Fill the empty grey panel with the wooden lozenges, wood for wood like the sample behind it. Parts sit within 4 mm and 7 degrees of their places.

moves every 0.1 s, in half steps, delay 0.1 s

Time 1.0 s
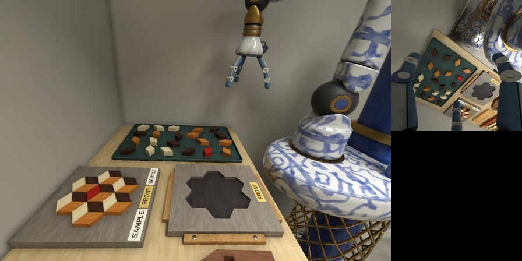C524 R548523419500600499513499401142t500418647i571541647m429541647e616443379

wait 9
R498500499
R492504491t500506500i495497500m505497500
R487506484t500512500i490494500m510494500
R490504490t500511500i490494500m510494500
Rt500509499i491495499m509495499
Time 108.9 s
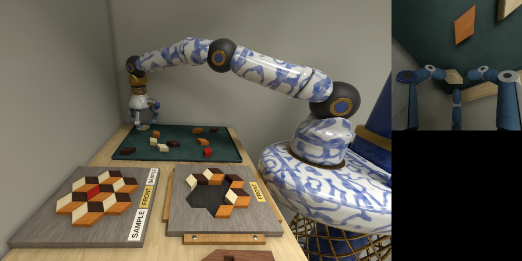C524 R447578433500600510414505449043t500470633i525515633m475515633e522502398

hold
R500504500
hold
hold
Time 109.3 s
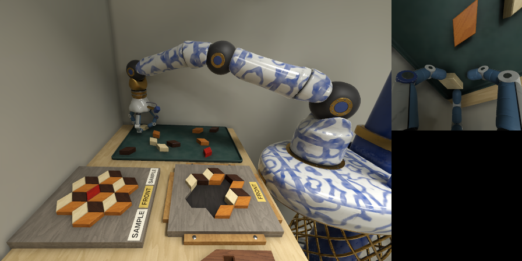C524 R447581433500600510414505449043t500470633i525515633m475515633e522503398

Rt500504500i498498500m502498500
Rt500506500i496497500m504497500
Ri496497500m504497500
Rt500504500i496497500m505498500
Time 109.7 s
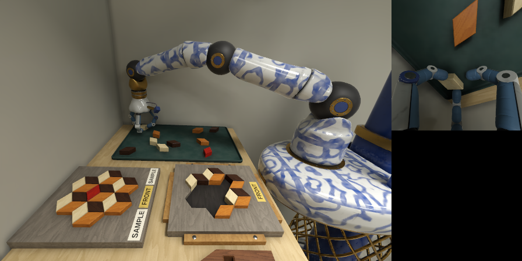C524 R447581433500600510414505449036t500475633i523513633m477513633e522503398

Rt500498500i498499500m501500500
Rt500500498i498499498m503498498
R500496500t500502497i497498497m504497497
R500482500t500504498i496498498m505497497
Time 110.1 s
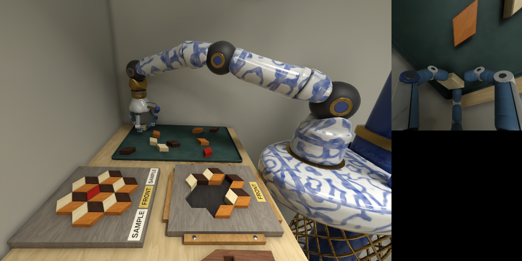C524 R447580433500600510414505449030t500475632i519511631m480512632e522503398

R501466498
R503458497500502500500m503497499
R506456492500506500500t500503499i498499500m503496499
R515468476499516502500t500504499
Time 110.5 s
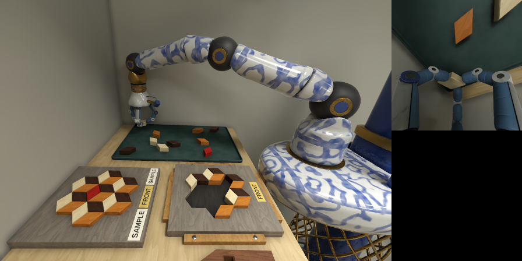C524 R447573432500600510413505450027t500476632i516509630m482513632e522500398

R527482455497530500500m503495498
R543490432496546502500
R555496413496558502500
R563498404496564502500
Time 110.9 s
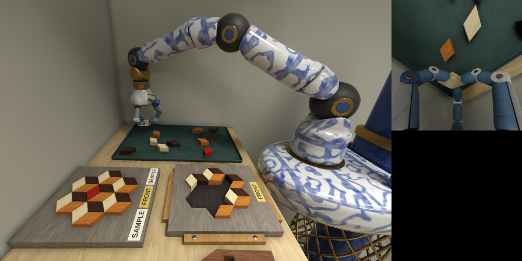C524 R455570421500600508403502476026t500476633i515509630m482513632e527487391

R564500403496568502500e535434428
R564498403494568501500e537444429
R564498400496568499500e539454436
R564500400496568499500e541458440
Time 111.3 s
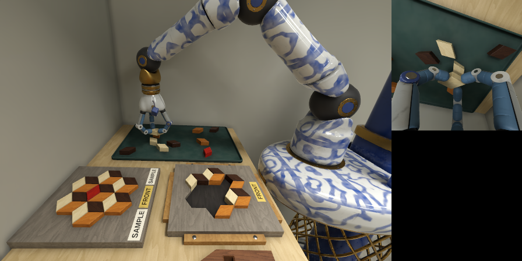C524 R471570397502600504406500533026t500476633i515509630m482513632e537468373

R564500400496568499500
R564498400497568497500
R564500400495568496500
R563500401495568496500
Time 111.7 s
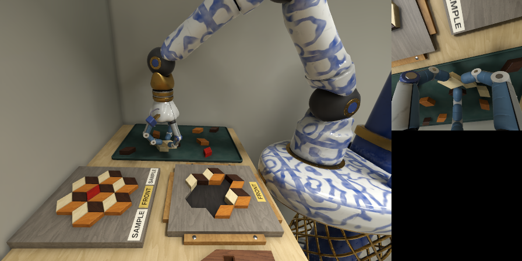C524 R483570377503600501430502571026t500476633i515509630m482513632e545462363

R564500403498568496500
R565498401498568496500
R563498401497568495500
R561502403498568493500
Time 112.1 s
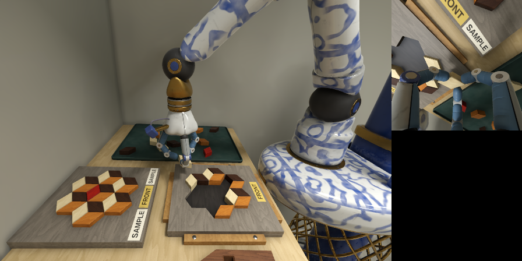C524 R499570352505600496481505598026t500476633i515509630m482513632e558456351

R561506403498566493500t500505498i499500500m503494498
R558508410499562494500
R549510427499552494500
R535510448498538496500
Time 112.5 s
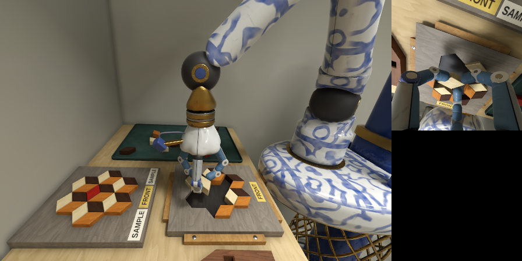C524 R511571335507600494522505597026t500477633i514509630m481513633e565454345

R520508470498522496500
R510504485498510499500
hold
hold
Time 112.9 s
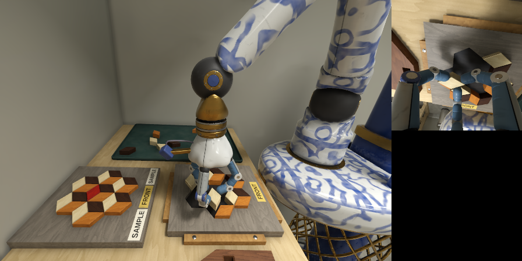C524 R515573329507599492537505593026t500477633i514509630m481513633e568454342

hold
R498502499503504503500
R498504499506508505500
R501508498
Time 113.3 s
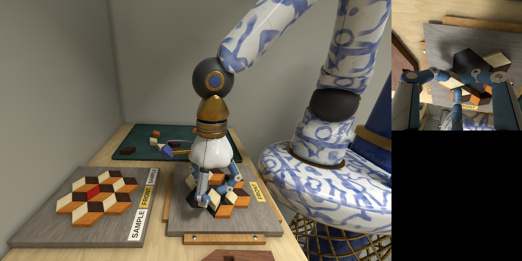C524 R514573329506600493539504592026t500477633i514509630m481513633e568454341

R502512501502502501500
R500514500
R500512500
R500512500
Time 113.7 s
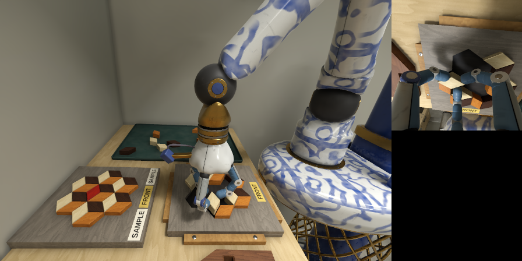C524 R514576329505600495540503591026t500477633i514509630m481513633e568455340

R500514500
R501510498
R501506496
hold
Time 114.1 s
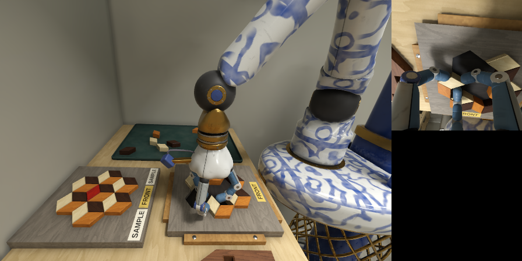C524 R515578328505600495540503591026t500477633i514509630m481513633e566456338

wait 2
Rt500502499m502497499
Rt500500499m501500500
Rt500499500i501501500m499501500
Rt500498500i502501500m498501500
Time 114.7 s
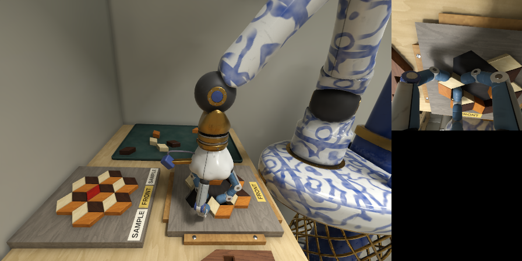C524 R515578328505600495540503592026t500477633i514509630m481513633e566456338

R500500500t500497500i503502500m497501500
Rt500494500i508504501m494502500
Ri509505502
hold
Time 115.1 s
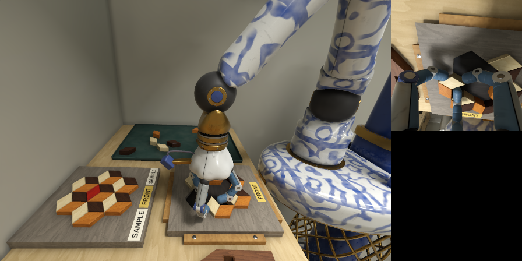C524 R514578328504600495540503591035t500472633i519511631m477514633e566456338

hold
Ri502501501
R500492500
R499478502m500499499
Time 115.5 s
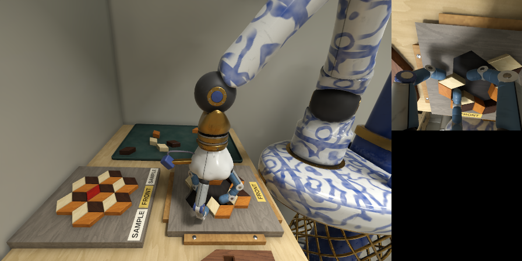C524 R514578328505600495540503591043t500470633i525515632m475515633e567456339

R498468512i501500500
R498464527
R498470553503500500500
R498482581504502501500
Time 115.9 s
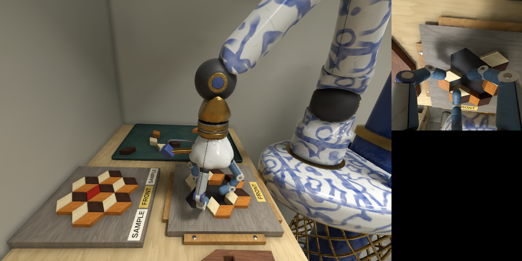C524 R514572331504600494540503591043t500470633i525515633m475514632e569453342

R497494601
R494498614502502501500
R493498619503504503500
R497498621
